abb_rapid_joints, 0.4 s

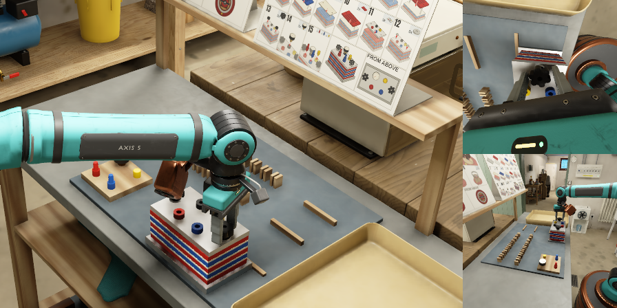R joints 29 -4 102 0 82 -134, 545 -262 139, 0 0 -100, -96 -27 0, 48. Base. Camera -331 -1087 1146, 60 56 -56, 71 -71 5
MoveAbsJ [28.5,-4.5,102.5,0.1,82.0,-133.9], vmax, fine, tool0;
g_MoveTo 48.2;
Set_base [0.0,0.0,0.0];

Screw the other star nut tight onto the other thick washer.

MoveAbsJ [28.5,-4.4,102.4,0.1,82.0,-100.9], vmax, fine, tool0;
g_MoveTo 30.2;
Set_base [0.0,0.1,0.0];
